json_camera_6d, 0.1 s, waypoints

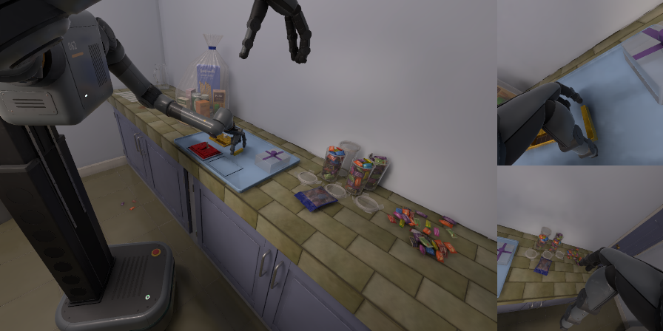R 48 -236 472, -7 84 54, 98 -4 19, 96, tips 17 -11 123, 29 104 124, 6 105 125, -18 105 121. L -58 -90 1162, -6 84 54, -49 45 -75, 56, tips 16 3 124, 28 -96 125, 6 -44 75, -13 -41 66. Base. Camera 1345, 8 -84 -54
{"right": {"position": [0.048, -0.236, 0.472], "rotation": [-0.175, -0.546, 0.819, 0.982, -0.038, 0.185], "gripper": 0.096, "thumb": [0.017, -0.011, 0.123], "index": [0.029, 0.104, 0.124], "middle": [0.006, 0.105, 0.125], "ring": [-0.018, 0.105, 0.121]}, "left": {"position": [-0.058, -0.090, 1.162], "rotation": [0.871, 0.312, -0.380, -0.488, 0.450, -0.748], "gripper": 0.056, "thumb": [0.016, 0.003, 0.124], "index": [0.028, -0.096, 0.125], "middle": [0.006, -0.044, 0.075], "ring": [-0.013, -0.041, 0.066]}, "base": [0.000, 0.000, 0.000]}

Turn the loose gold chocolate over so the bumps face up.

{"right": {"position": [0.048, -0.235, 0.473], "rotation": [-0.174, -0.545, 0.820, 0.982, -0.030, 0.189], "gripper": 0.096, "thumb": [0.017, -0.011, 0.123], "index": [0.029, 0.104, 0.124], "middle": [0.006, 0.104, 0.125], "ring": [-0.018, 0.105, 0.121]}, "left": {"position": [-0.058, -0.090, 1.163], "rotation": [0.874, 0.237, -0.425, -0.486, 0.442, -0.754], "gripper": 0.056, "thumb": [0.017, 0.003, 0.124], "index": [0.027, -0.096, 0.125], "middle": [0.006, -0.044, 0.074], "ring": [-0.013, -0.041, 0.066]}, "base": [0.000, 0.000, 0.000]}
